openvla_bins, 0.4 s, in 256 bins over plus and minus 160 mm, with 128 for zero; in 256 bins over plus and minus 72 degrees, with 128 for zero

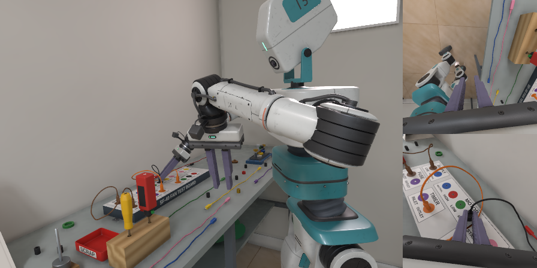R -188 203 1304, -63 77 -7, -28 -14 95, 12. L 57 131 730, 16 89 43, -94 0 35, 24. Base. Camera 1324, -6 -98 -17

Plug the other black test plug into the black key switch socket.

128 128 128 128 128 128 49 128 128 128 128 128 128 48 128 128 128
